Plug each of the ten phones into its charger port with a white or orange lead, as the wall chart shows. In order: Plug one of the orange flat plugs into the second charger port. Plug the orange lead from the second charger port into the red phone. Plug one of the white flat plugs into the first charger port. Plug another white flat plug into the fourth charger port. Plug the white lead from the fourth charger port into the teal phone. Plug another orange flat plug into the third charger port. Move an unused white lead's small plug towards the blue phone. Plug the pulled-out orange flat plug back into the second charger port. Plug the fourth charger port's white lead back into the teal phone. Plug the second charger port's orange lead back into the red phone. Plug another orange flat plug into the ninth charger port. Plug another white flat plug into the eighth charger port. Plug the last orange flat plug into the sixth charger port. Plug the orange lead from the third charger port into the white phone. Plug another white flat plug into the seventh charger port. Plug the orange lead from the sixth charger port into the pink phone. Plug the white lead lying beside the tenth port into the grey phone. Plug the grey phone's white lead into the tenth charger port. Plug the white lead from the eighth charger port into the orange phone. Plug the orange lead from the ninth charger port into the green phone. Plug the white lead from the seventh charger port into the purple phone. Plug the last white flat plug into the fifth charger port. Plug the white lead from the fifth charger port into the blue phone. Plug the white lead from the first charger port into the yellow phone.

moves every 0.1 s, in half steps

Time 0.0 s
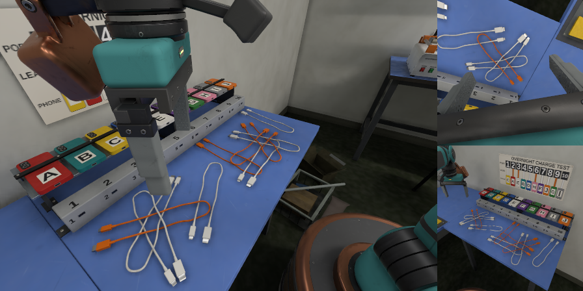C536 R488542296500600500496500400110

R502498500
R494506501500498500500
R481520502500496500500
R461544502500490502500
R438570503500484502500
R417594504500480502500
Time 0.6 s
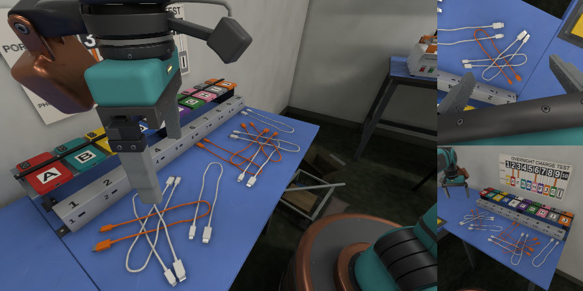C536 R484547296500600500500500400110

R398614506499476504460
R388624506499474504460
R382630506499472504460
R380632506501470504460
R380632506501470506467
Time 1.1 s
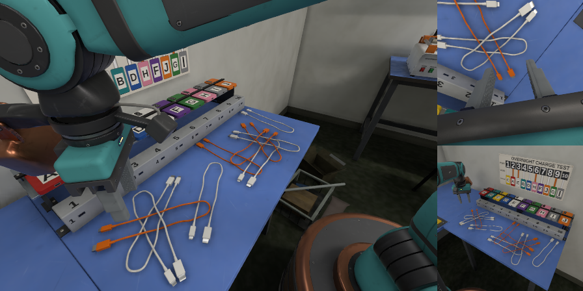C536 R463570298499600499517500401037

R388626506499472506500
R401616505499476506500
R423596503499482504500
R450574503500488502500
R473548502
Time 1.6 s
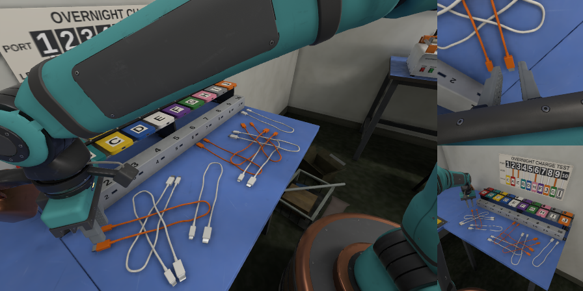C536 R445591298497600499531500405024

R489524502500496502500
hold
R500502500
hold
hold
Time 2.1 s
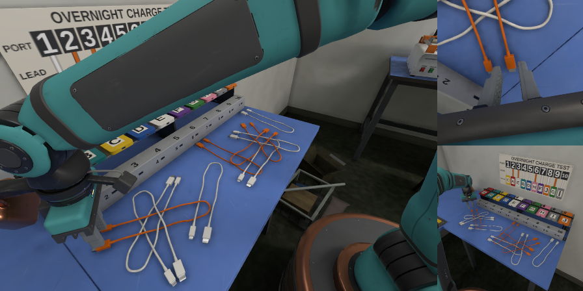C536 R443595298496600498533500406024

hold
hold
R502496500
R504494501
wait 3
R502500500
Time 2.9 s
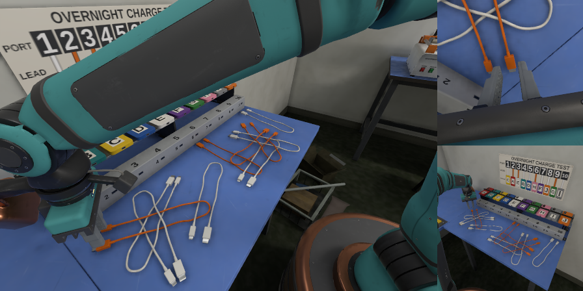C536 R443594298496600498533500406024

R502510500500502498500
R502522500
R500534500502504498500
R500538500
R502536500
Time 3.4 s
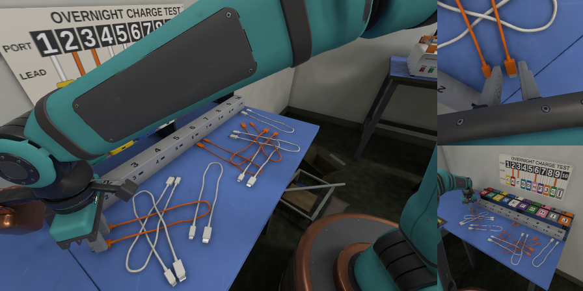C536 R443600299497600499531500405024

R502530500
R502520500500500500500
hold
hold
R502498498500500500475
